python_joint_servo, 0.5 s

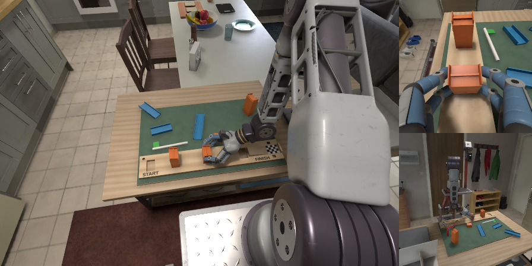R joints 16 64 127 -96 -49 75, 521 92 71, 1 77 -63, 100 -1 1, 46, tips 19 -32 146, 18 30 146, -18 30 146, -18 -31 147. Torso joints 575. Base. Head -8 55. Camera 170 180 736, 57 -8 -82, -14 -99 0
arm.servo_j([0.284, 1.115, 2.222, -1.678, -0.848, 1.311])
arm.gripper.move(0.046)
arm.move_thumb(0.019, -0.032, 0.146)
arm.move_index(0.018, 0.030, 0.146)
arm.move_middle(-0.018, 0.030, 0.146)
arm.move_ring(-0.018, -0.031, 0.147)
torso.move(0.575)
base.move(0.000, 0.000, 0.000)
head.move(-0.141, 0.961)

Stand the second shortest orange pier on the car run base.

arm.servo_j([0.284, 1.139, 2.208, -1.669, -0.846, 1.298])
arm.gripper.move(0.031)
arm.move_thumb(0.019, -0.027, 0.145)
arm.move_index(0.018, 0.022, 0.144)
arm.move_middle(-0.018, 0.022, 0.144)
arm.move_ring(-0.018, -0.022, 0.145)
